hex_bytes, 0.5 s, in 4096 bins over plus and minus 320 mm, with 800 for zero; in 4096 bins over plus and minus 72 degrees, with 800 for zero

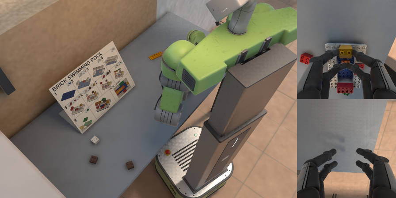R 483 1179 1234, 0 100 0, 57 0 82, 50, tips 19 -33 147, 18 33 147, -18 33 147, -18 -33 146. L 247 1187 1020, 0 100 1, 82 0 -57, 24, tips 19 18 146, 18 -23 146, -18 -5 142, -18 5 142. Base. Camera 1249, 0 82 57, 100 0 0

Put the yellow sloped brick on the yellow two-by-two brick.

8018028018008008009B48008008008008008008008008008008008008038047CE800800800ECC80082D8298007C883D8007D982B80082882B800800800
